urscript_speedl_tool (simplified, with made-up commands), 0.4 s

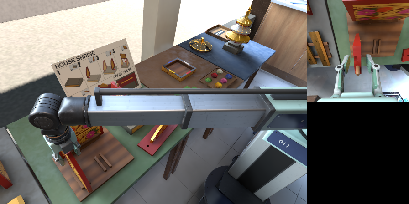R -233 602 314, 0 100 0, 71 0 71, 45. Base. Camera 772, 6 71 70, 100 -9 0

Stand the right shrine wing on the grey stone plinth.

speedl(in_tool([0.000, 0.000, 0.001, 0.00, 0.00, 0.00]), a=5)
rq_move(255)
set_base([0.000, 0.000, 0.000])
